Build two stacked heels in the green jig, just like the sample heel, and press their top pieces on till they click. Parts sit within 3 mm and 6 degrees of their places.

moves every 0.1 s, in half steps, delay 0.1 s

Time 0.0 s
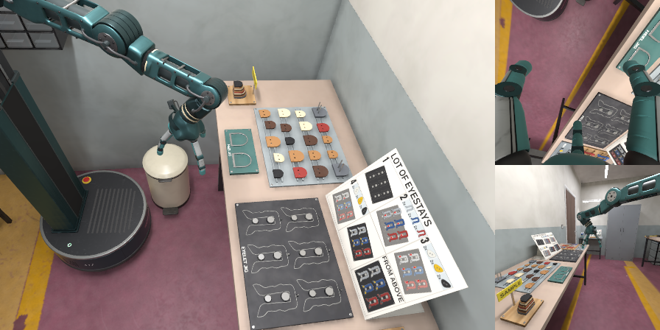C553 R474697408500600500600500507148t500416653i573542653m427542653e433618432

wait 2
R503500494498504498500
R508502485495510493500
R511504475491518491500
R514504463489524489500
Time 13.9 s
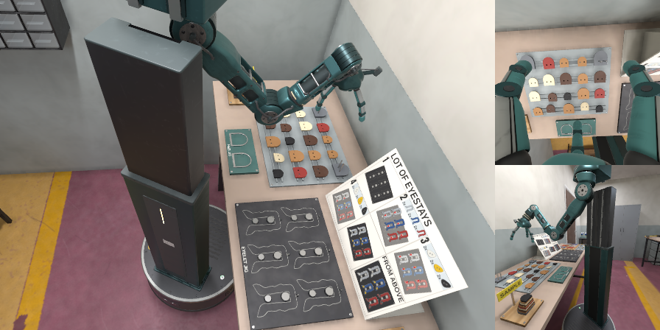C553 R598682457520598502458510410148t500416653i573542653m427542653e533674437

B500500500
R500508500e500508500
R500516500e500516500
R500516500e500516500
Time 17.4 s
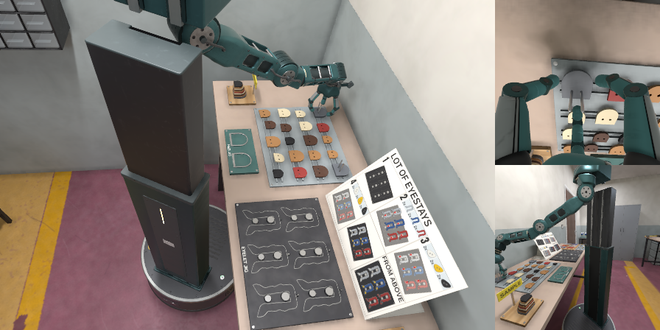C553 R603737511500600500469500405065t500459652i535520652m465520653e541659466

R500518502t500511500i490494500m510494500
R500514502498498498500t500512500i490494500m511494500
R500506500i494497500m506496500
Rt500503499i495497498m505497498
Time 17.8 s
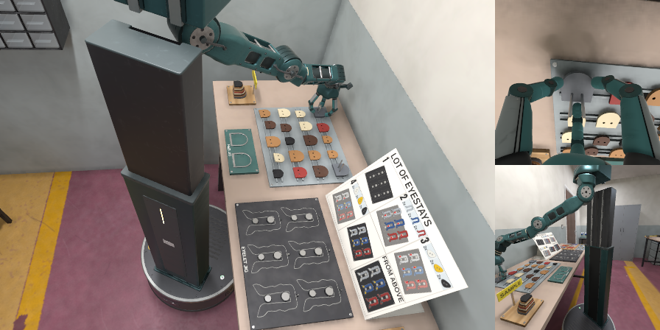C553 R603739511500600500471500404045t500470652i527515653m473516653e543655467

Rt500505498i491495496m509495496
Rt500506497i488493495m512493495
R500502500
hold
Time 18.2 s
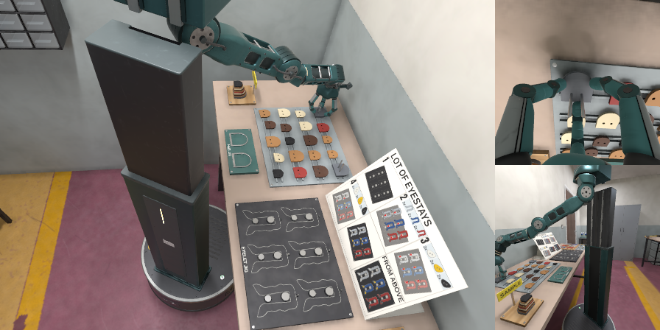C553 R603739511501600499471500404043t500471651i526515652m474515652e543655467

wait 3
R500498500
R498492500
R489484495
R477476487
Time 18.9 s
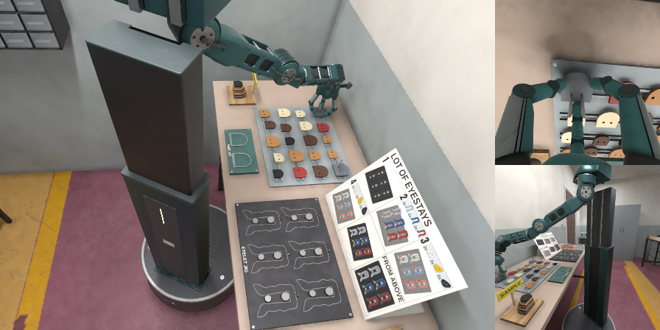C553 R602738511501600499471500404043t500471651i526515652m474515652e540660466

R458474479
R441476471
R426482463500500502500
R416486458
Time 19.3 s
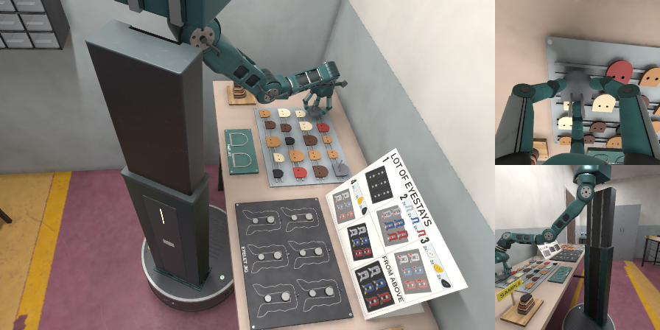C553 R591733505501600500471500404043t500471651i526515652m474515652e526677458

R407490454
R401494452
R399498450
R401500450
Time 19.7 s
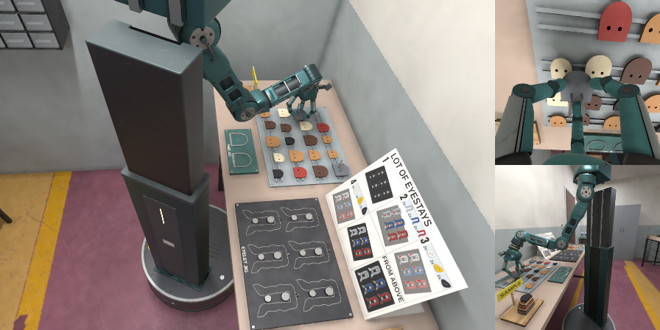C553 R572731495501600500471500404043t500471651i526515652m474515652e508689449

R403502450
R403504452
R401508452
R401508452
